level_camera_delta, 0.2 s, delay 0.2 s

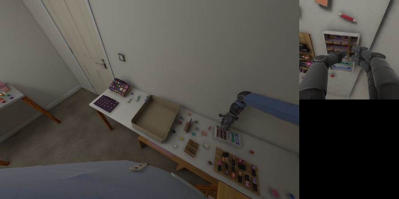R 692 878 411, 12 98 -14, 41 8 91, 13, tips 0 -18 177, 15 17 178, -15 17 178. Base. Camera 967, 0 76 65, 100 1 0

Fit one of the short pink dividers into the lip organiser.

R500509494510499495501t500500500i500500500m500501500 B500500500
